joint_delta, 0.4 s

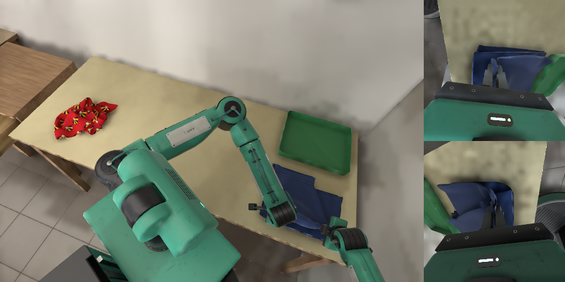R joints 77 74 -91 121 -111 59 -64, 531 -340 65, 35 17 -92, -83 -39 -39, 7. L joints 96 -10 -109 100 75 -85 47, 447 -144 67, 36 16 -92, 83 39 40, 8. Torso joints 598. Base. Camera 40 -150 1006, 41 37 -84, 71 -71 4

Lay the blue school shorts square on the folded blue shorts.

R500503500506496501503498 L500497501503501494503498 B500500500
